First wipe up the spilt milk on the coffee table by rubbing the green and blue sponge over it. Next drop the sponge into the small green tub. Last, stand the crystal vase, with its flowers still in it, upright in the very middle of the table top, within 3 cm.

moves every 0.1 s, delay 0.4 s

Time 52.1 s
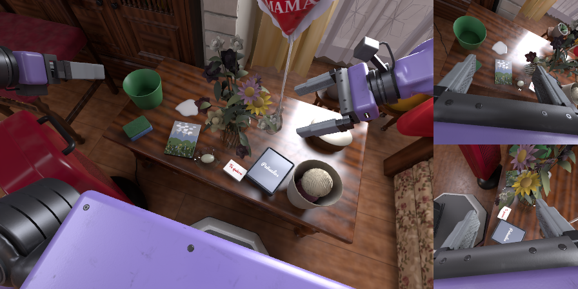C562 R546593319427567514511491599094e629552239 L431584339540566564592475468094e383605249

hold
L500504503499501501500
L500511507497503502500
L499523513495505505500
L499535520492508508500
L499546526490510510500
L498555530488512512500
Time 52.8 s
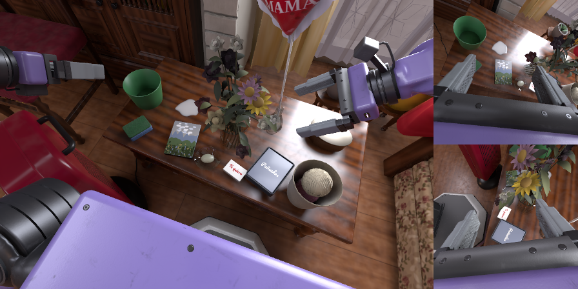C562 R546593319427567514511491599094e629552239 L431584340540566564592475468094e383605250

L498561530488513513500
L497564529488514514500
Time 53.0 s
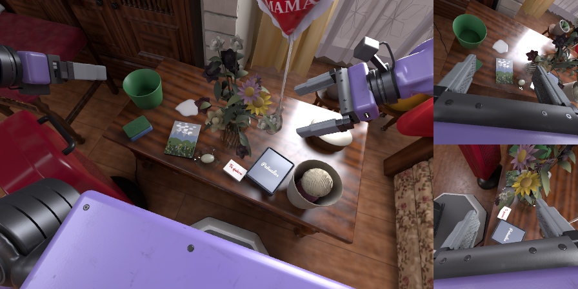C562 R546593319427567514511491599094e629552239 L431585341540567562591476467094e382604250

L497566527489514514500
L496567525490514514500
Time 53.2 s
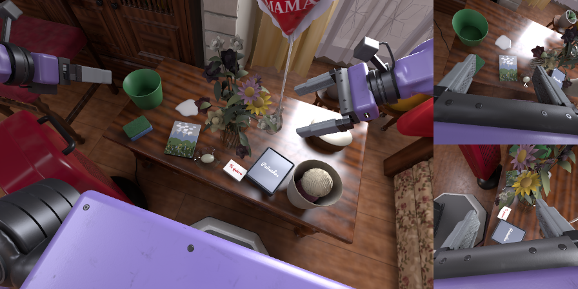C562 R546593319427567514511491599094e629552239 L431593345540573556591479463094e380601252

L496568523491513513500
L495569520492513513500
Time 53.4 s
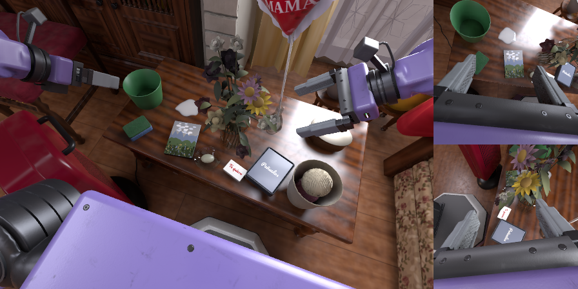C562 R546593319427567514511491599094e629552239 L431601350538579548589482458094e378597256

L495569517493513512500
L494570514494514512500
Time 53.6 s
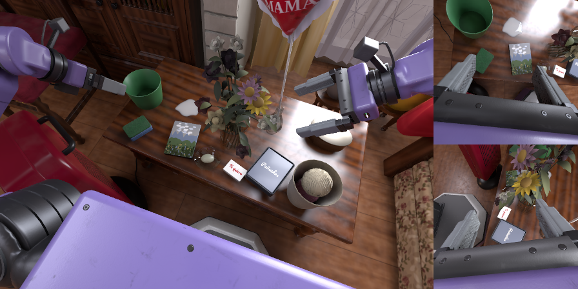C562 R546593319427567514511491599094e629552239 L431609353536583542588485454094e377593260

L492570510495514511500
L491570507495514511500
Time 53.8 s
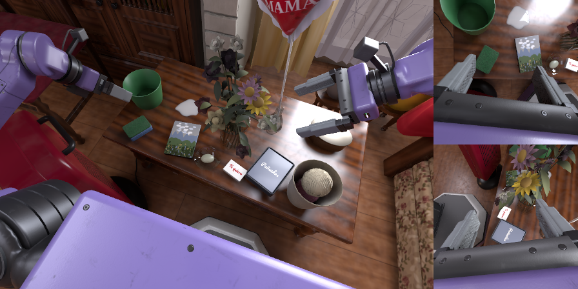C562 R546593319427567514511491599094e629552239 L430622358532589533584489447094e376589265

L489567502496514510500
L489563499497513508500
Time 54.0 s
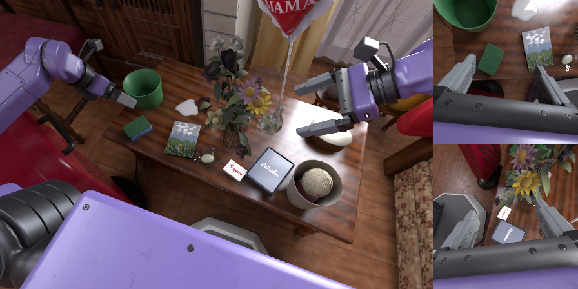C562 R546593319427567514511491599094e629552239 L429632361528592527581492442094e376585271

L490552496498511506500
L493540497499509505500
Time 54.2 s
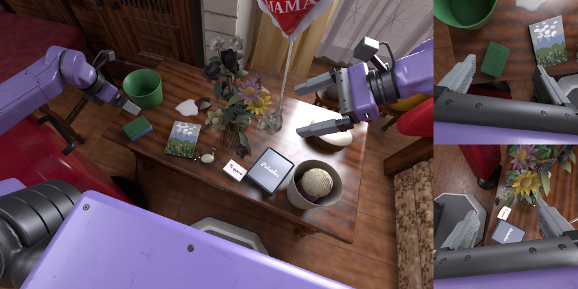C562 R546593319427567514511491599094e629552239 L429643363525594522576495436094e377581277

L496526498
hold
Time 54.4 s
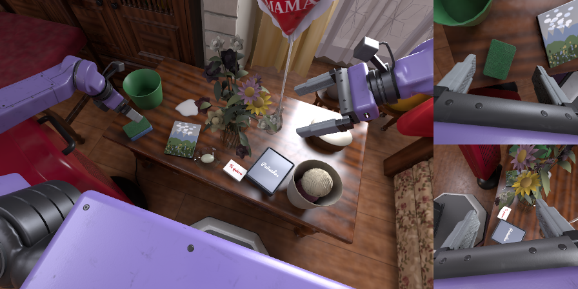C562 R546593319427567514511491599094e629552239 L427654363521596518572497430094e378577283

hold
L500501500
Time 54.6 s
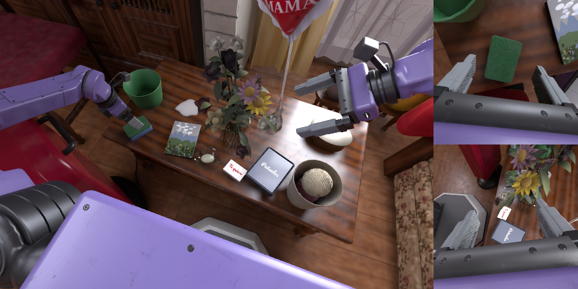C562 R546593319427567514511491599094e629552239 L425663363518597515567499426094e380573288

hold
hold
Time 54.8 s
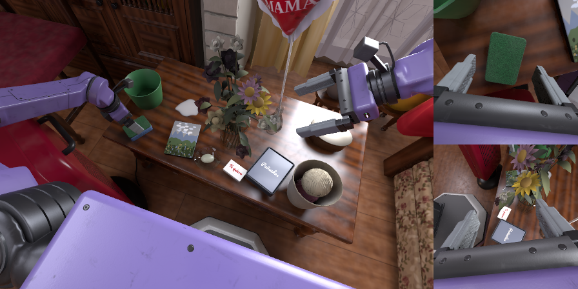C562 R546593319427567514511491599094e629552239 L425669362517598513564500423094e382571292

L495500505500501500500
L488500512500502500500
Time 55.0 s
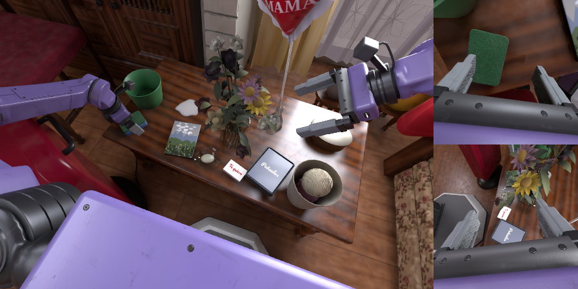C562 R546593319427567514511491599094e629552239 L424670362516598513563500422094e382570293

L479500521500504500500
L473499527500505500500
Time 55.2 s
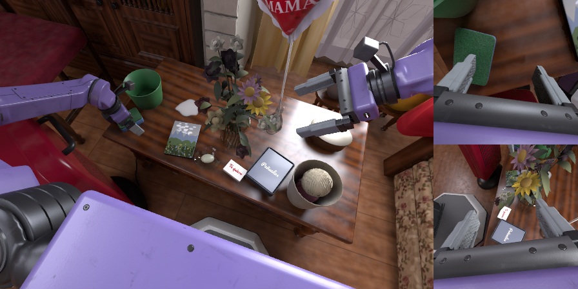C562 R546593319427567514511491599094e629552239 L424670362516598514563500422094e382570293

L473499527
L478499522500503500500
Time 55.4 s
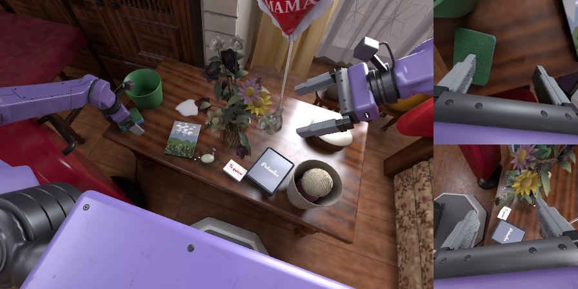C562 R546593319427567514511491599094e629552239 L424670362516598514563500422094e382570293

L486500514500502500500
hold
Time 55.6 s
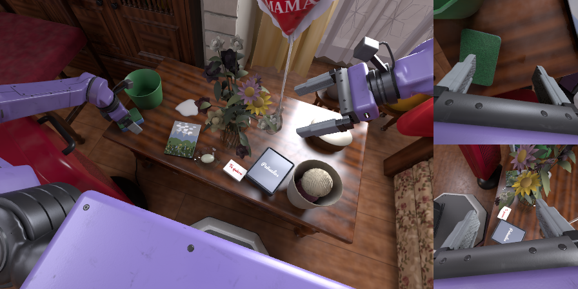C562 R546593319427567514511491599094e629552239 L422670365517598513562500421094e383569295

hold
hold
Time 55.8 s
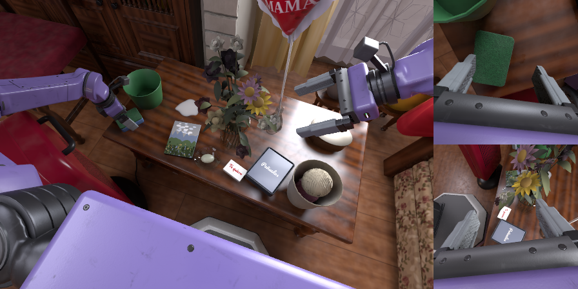C562 R546593319427567514511491599094e629552239 L417670369517598513560500420094e385568298

hold
L501507501501500499500
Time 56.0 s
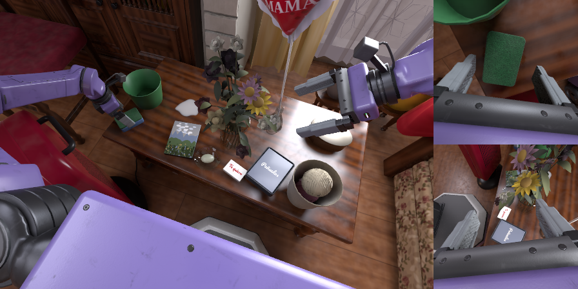C562 R546593319427567514511491599094e629552239 L415670372517598512559500419094e386568300

L502515502
L503521502
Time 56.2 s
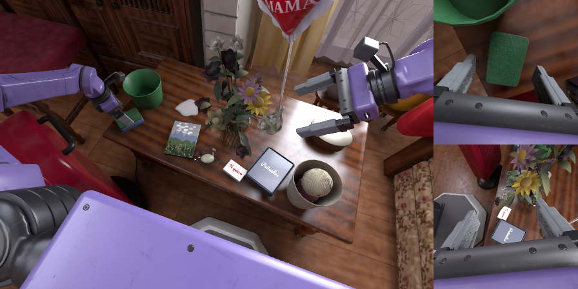C562 R546593319427567514511491599094e629552239 L414670373517598512558500419094e387568300

L503523503501500499500
L503517502
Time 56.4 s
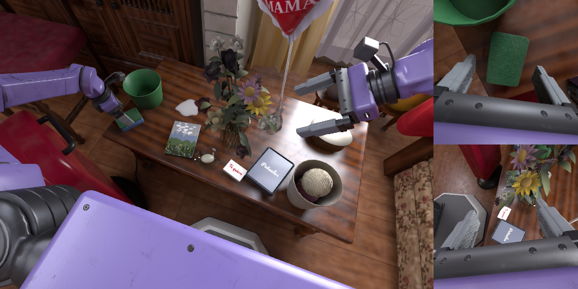C562 R546593319427567514511491599094e629552239 L414670373517598512558500419094e387568300

L501512501501500499460
L501506500501500500460
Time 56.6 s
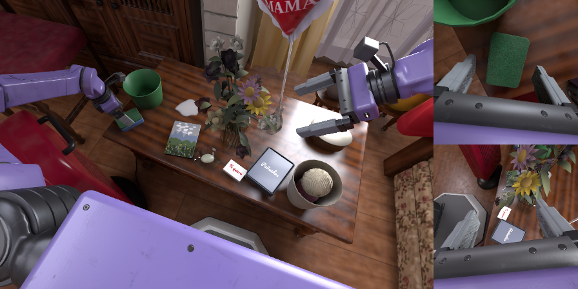C562 R546593319427567514511491599094e629552239 L414671373518598513558500419094e387568301

L500504500500500500460
L500503500500500500490
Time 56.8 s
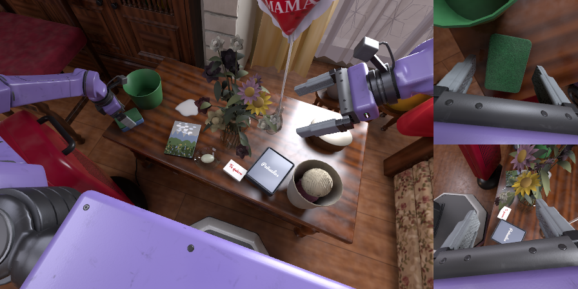C562 R546593319427567514511491599094e629552239 L415675374518597513558500419094e389569303

L500503500500500500490
L500503500500500500490
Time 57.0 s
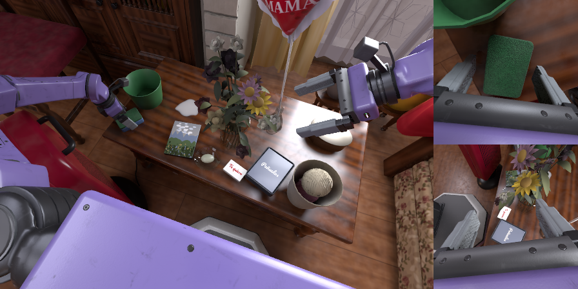C562 R546593319427567514511491599094e629552239 L415678374519597513558500419082e390569304

L500502500500500500490
L500502500500500500490
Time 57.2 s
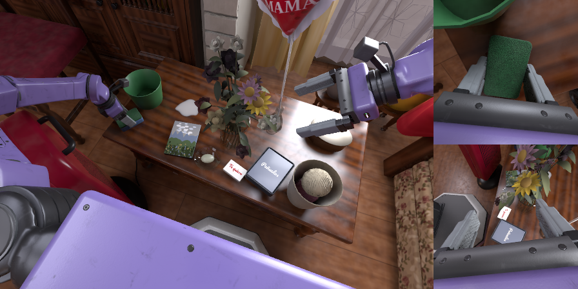C562 R546593319427567514511491599094e629552239 L415678374519597514558500419060e390570305

L500502500500500500490
L500502500500500500490
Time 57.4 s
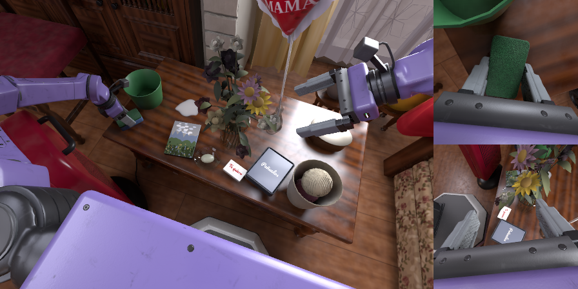C562 R546593319427567514511491599094e629552239 L415678374519597514558500419052e390570305

L500502500500500500490
L500502499500500500490
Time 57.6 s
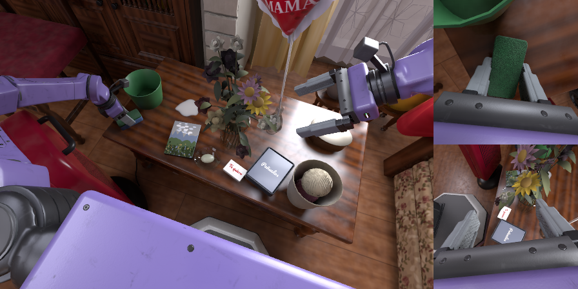C562 R546593319427567514511491599094e629552239 L415678374519597514558500419045e390570305

L500502499500500500490
L500501499500500500490
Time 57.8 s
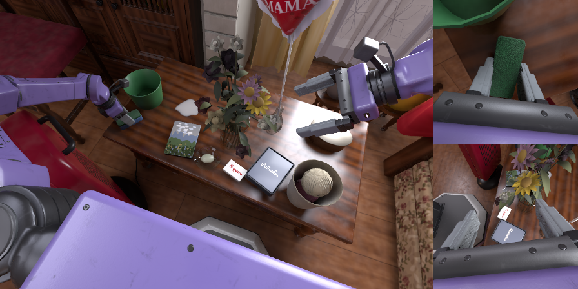C562 R546593319427567514511491599094e629552239 L415678374519597514558500419039e390570305

L500501499500500500490
L500501500500500500490
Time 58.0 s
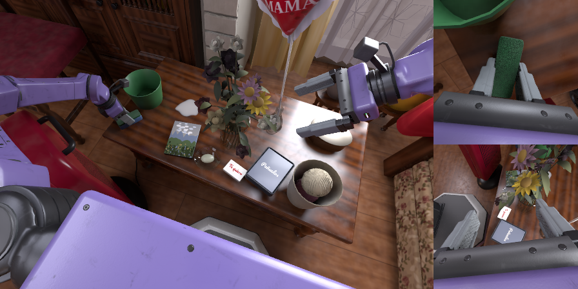C562 R546593319427567514511491599094e629552239 L415678374519597514558500419034e390570305

L500500500499499500490
L501496499498497500490
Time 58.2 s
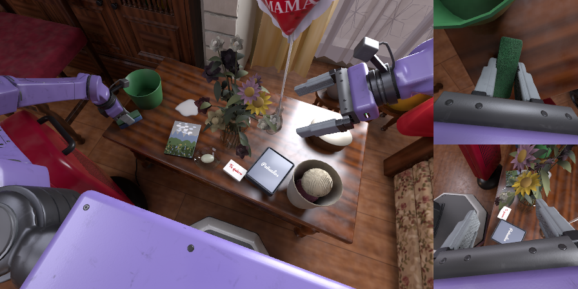C562 R546593319427567514511491599094e629552239 L415678374519597514558500419032e390570305

L503491498497494500500
L510483495495489501500
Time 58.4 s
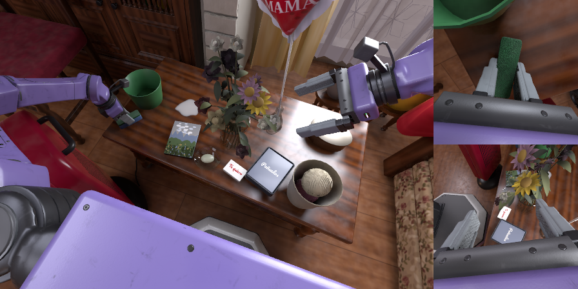C562 R546593319427567514511491599094e629552239 L415678374519597514558500419029e390570305

L519478493493484501500
L531479492491480501500
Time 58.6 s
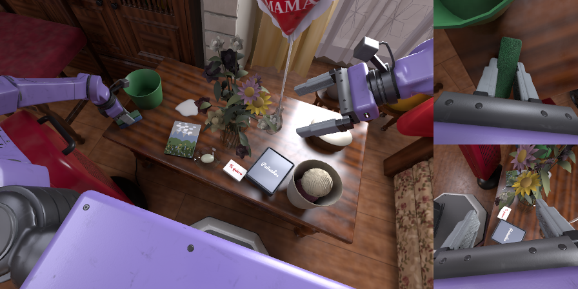C562 R546593319427567514511491599094e629552239 L415678374519597514558500419028e390570305

L542482493491478501500
L551488498491477501500
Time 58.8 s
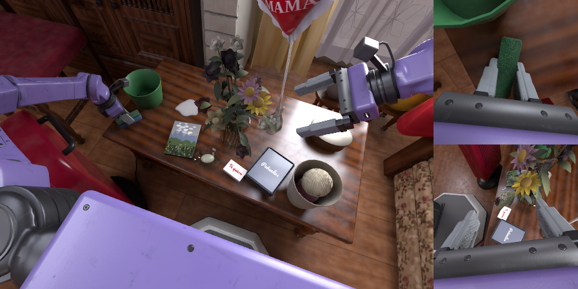C562 R546593319427567514511491599094e629552239 L415678374518597513560499420028e390569305

L557493503493476500500
L562497510495475500500
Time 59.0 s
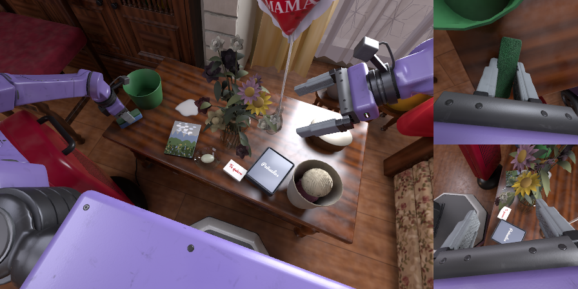C562 R546593319427567514511491599094e629552239 L417675373517598511565497424028e390568304

L566500516497475499500
L569503523500475500500
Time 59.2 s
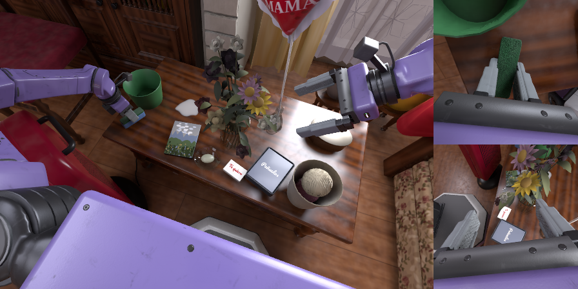C562 R546593319427567514511491599094e629552239 L421672372516598509572495431028e391565305

L569505529503477500500
L567508533506479501500
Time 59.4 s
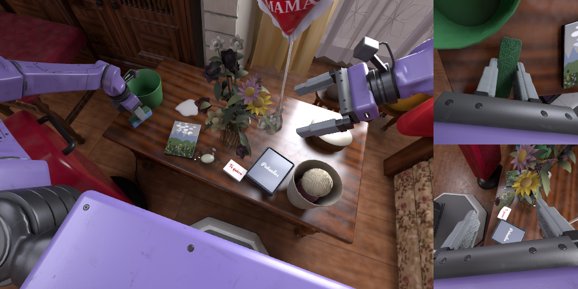C562 R546593319427567514511491599094e629552239 L429670372514599506580492440028e395563309

L563511536509481502500
L554515534511484504500
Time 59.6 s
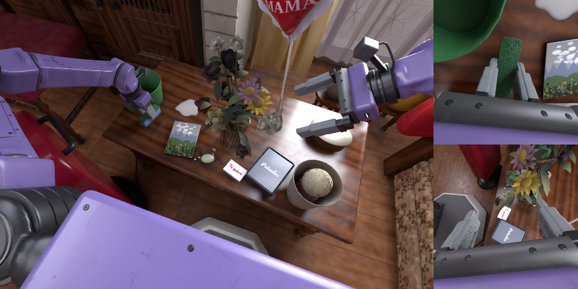C562 R546593319427567514511491599094e629552239 L441670374513599505589491454028e401562314

L543519530511488504500
L527519521509492504500
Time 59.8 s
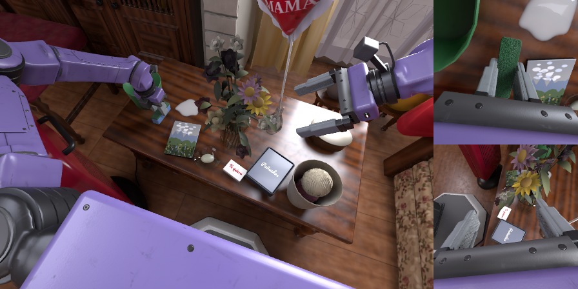C562 R546593319427567514511491599094e629552239 L451670378512599507594491466028e409562320

L514517513
L503511507
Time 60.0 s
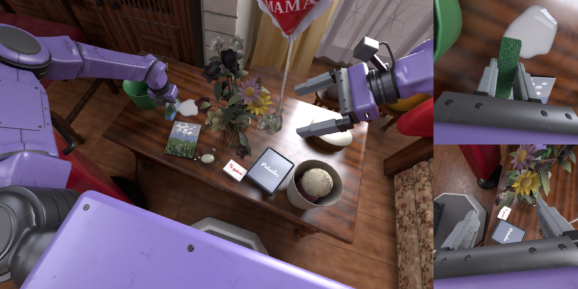C562 R546593319427567514511491599094e629552239 L461672383510599512597493476028e418563325

L498506504
L495504502
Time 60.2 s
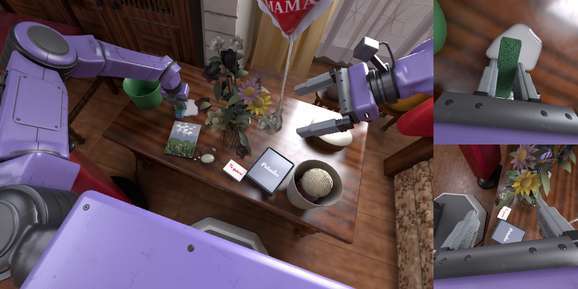C562 R546593319427567514511491599094e629552239 L469675388506598518599497483028e427565328

L493504502501500500500
L495504500
